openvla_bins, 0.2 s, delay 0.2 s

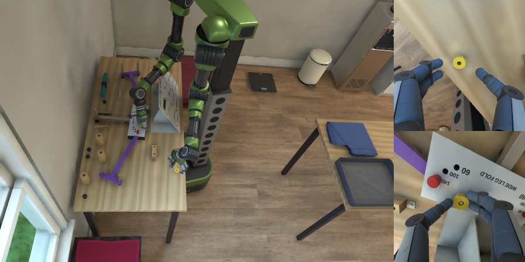R -345 -39 1917, -15 56 82, -45 -77 44, 25, tips 0 -20 144, 12 20 146, -12 24 147. L -115 212 1796, -11 60 80, -81 -52 28, 58, tips 0 38 145, 12 -37 147, -12 -37 147. Base. Camera 2446, 15 -57 -81

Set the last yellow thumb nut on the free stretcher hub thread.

114 106 111 126 128 135 143 128 120 129 128 134 129 128 134 129 128 128 128 128 128 128 118 128 128 128 128 128 128 128 128 128 128 128 128
